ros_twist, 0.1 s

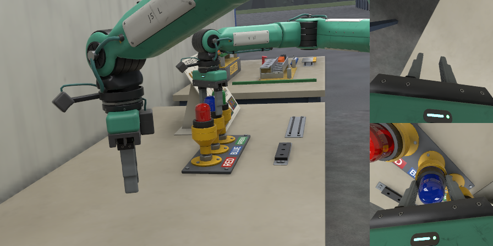R 636 -305 141, 0 1 -100, 80 -60 0, 57. L 603 406 181, 0 1 -100, 36 -93 -1, 34. Base. Camera 297 1076 442, 29 -93 -23, -96 -28 -8

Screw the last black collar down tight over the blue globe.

right_twist: {linear: {x: 0.000, y: 0.000, z: 0.000}, angular: {x: -0.01, y: 0.02, z: -0.04}}
right_gripper: {position: 0.067}
left_twist: {linear: {x: 0.000, y: 0.000, z: 0.000}, angular: {x: 0.00, y: 0.00, z: 0.00}}
left_gripper: {position: 0.034}
cmd_vel: {linear: {x: 0.000, y: 0.000}, angular: {z: 0.00}}
